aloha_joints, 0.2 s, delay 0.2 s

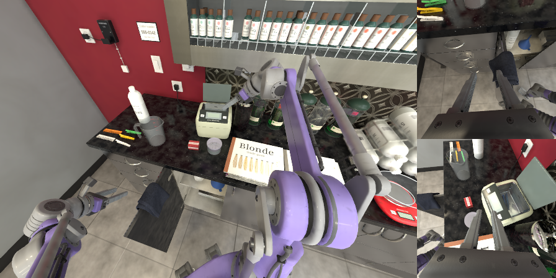R joints 39 6 77 44 72 103, 481 -378 1190, 56 32 -77, 50 -87 0, 22. L joints 18 -2 119 39 68 108, 427 185 967, 45 -44 -78, -70 -72 0, 46. Torso joints 295. Camera 28 -38 1573, 59 -32 -74, -48 -88 0
[0.312, -0.039, 2.075, 0.679, 1.179, 1.886, 0.58, 0.677, 0.103, 1.350, 0.762, 1.261, 1.797, 0.27, 0.295]

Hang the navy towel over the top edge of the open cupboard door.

[0.405, -0.140, 1.870, 0.708, 1.237, 1.809, 0.58, 0.677, 0.103, 1.350, 0.761, 1.261, 1.798, 0.27, 0.294]
